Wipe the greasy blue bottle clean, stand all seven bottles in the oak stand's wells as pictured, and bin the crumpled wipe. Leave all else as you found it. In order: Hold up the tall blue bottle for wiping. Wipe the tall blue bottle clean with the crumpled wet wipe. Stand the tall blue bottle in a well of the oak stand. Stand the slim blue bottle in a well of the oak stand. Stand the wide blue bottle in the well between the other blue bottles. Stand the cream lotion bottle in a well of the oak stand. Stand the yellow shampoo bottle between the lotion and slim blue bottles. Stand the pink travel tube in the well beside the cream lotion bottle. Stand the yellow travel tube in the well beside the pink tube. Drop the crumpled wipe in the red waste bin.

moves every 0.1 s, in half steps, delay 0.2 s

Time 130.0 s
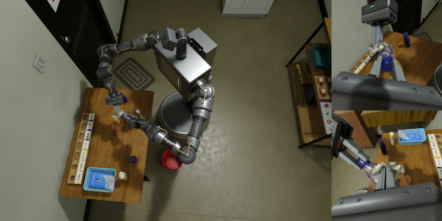C569 R394842380516564425402500478002e369813488 L412839375430551549571556543027e511804302

R463536523 L498496499504498500500
R496510498 L497496501507496499500
R533482471 L497496501510494498500
R558464456 L500496500512492497500
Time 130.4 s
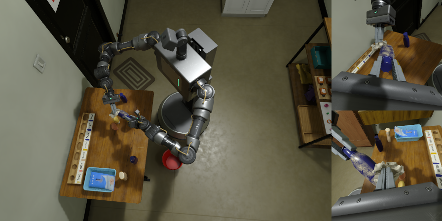C569 R387848384516564425402500479002e370816495 L412839374431552550572553545028e511803302

R561464453 L501496498513492495500
R561464460 L498496499514490493500
R556470469 L495496502515488491500
R548482491 L495496502517488492500
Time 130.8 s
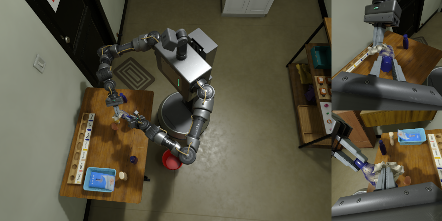C569 R396841376516564425402499479002e369814486 L412839374431552550572546552027e510804302

R534496511 L497496501518488491500
R511512525 L494498499518488491500
R483526527 L490498502518486491500
R463540532 L492498498517486492500
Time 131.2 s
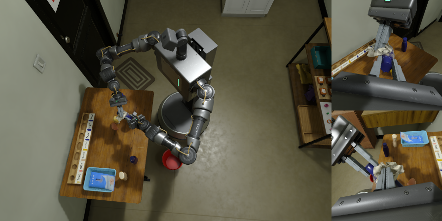C569 R403838375515564425402498480002e369811480 L413839374432552551572533561027e511804302

R458546533503498499500 L495494496514486493500
R458548533 L501494494513488495500
R458548529 L503492495511490494500
R458550529 L503494495511492494500
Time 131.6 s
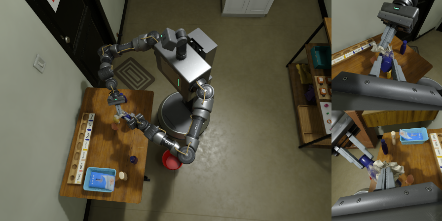C569 R397844380517563424402500478002e370815488 L411839375432552551569522569028e510805303

R458548529 L503492493511492496500
R485522513 L506492492511492496500
R518492491 L510488489509490495500
R539468474 L511488485510490493500
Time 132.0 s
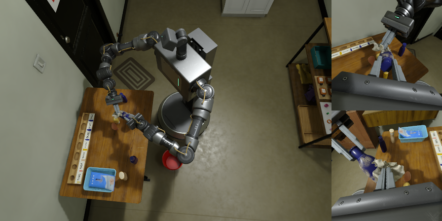C569 R392850383520561423403502477002e371820496 L410840376432552552567513573028e509806303

R549458465 L509494491512490492500e508494497
R551454462 L502500496516490490500e505500498
R546458468 L497500501516490490500
R538472489 L497500503518488489500
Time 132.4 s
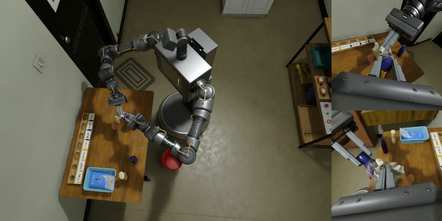C569 R400844378516564425402500478002e370816488 L412839374432552552562504578027e510805303

R528488511 L498500504518488489500
R504510528 L499500502517488488500
R481524535 L497498501516490490500
R468538536 L497498503515490491500
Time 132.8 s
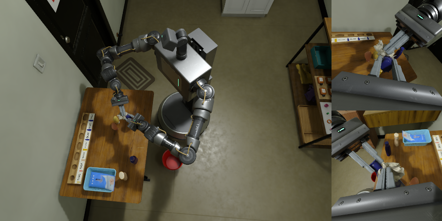C569 R405839376516564425402500479002e370812481 L412839374433552553557491582027e510806303

R465542532 L497498501515490491500
R468544531 L500498500512492492500
R468546531 L501498498511494494500
R470548532 L501498498508496497500
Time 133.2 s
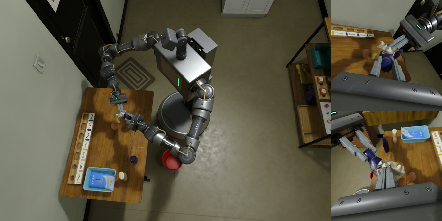C569 R400845384517564425402500478002e370816491 L411839374433552553549477584027e510806303

R477542527 L500498500507496499500
R501508503 L499498502505496498500
R529472476 L499498502504498500500
R546448457
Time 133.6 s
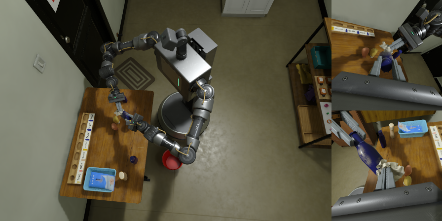C569 R395853389517564425402500478002e371821500 L411839374433552553545472585027e510806303

R547446456 L500500500504500502500
R543448456e493458430
R536456460
R516482483
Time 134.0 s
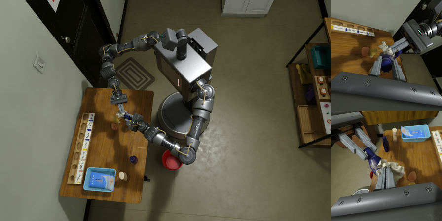C569 R402844382517564425402500478002e370817490 L412839373433552553545471584027e510806303

R496506509
R483500523 L499498502
R476474520
R451458501500492509500 L503500499
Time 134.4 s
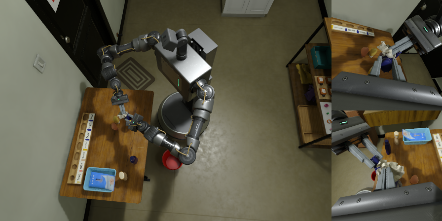C569 R404841380517564425402500478002e369813485 L411839374433552554545470584027e510807303

R424460489503484517500
R404468484502480523500
R401476485502482523500
R402486488502482523500
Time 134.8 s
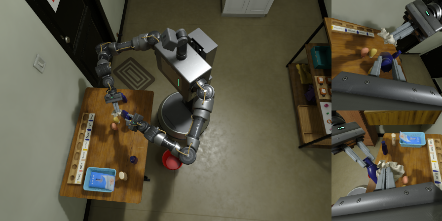C569 R393834380517566427405493471002e368807487 L412838374433551554545470584027e511807303

R408490488503484521500 L499500502
R429498491501486518500
R451502493500490513500 L500500500
R471504496
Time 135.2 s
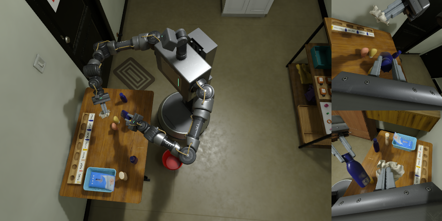C569 R374831378516570430411480459002e367800485 L411839374433551554545470584027e510807303

R486500498500498504500
R496500500
hold
hold
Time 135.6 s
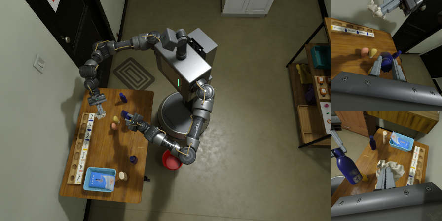C569 R369831377515571431413476456002e367798483 L411839374433551554545470584027e510807303

L500498500498502504500
L500498500493506510500
L502498501490510517500
L502498501485514522500
L503498499484516526500e514506498
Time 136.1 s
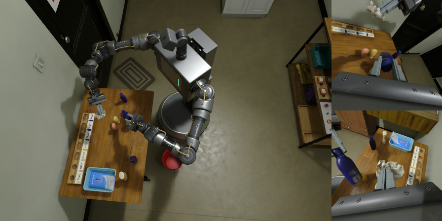C569 R369831377515571431413476456002e367798483 L411838374432550554547473584027e511808303

L503498499483518527500
L504500500483518527500
L504500502482520529500
L502498501479520530500
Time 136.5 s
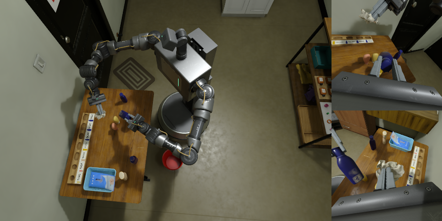C569 R369831377515571431413476456002e367797483 L412838374430545556559491580027e514809302

R502498501 L502498501480520528500
R515496505500504496500 L502496501482518529500
R532494508499508488500 L504498502482518529500
R550500512499514482500 L504498500482518529500
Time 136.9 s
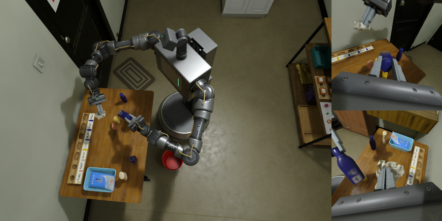C569 R369831377515571431413476456002e367798483 L412838374430539560568511572027e516812302

R560508517498518479500 L504498502483518527500
R569526518498520477500 L504498502484518526500
R569540518498520477500 L504498502485516524500
R561552515497518479500 L502500501487512518500
